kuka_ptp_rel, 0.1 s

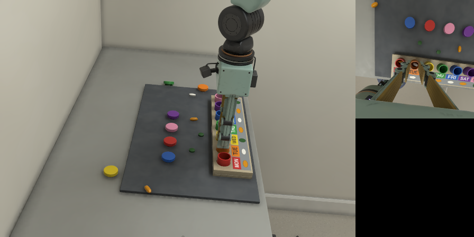R joints 1 29 135 1 16 -35, 555 -5 78, 0 0 -100, 55 -83 0, 29. Torso joints 145. Base. Camera 103 904 766, 47 -70 -54, -80 -59 7

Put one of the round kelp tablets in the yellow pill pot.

PTP_REL {A1 0.27, A2 -0.25, A3 -0.89, A4 -0.07, A5 1.17, A6 -0.20}
GRIP(37.5)
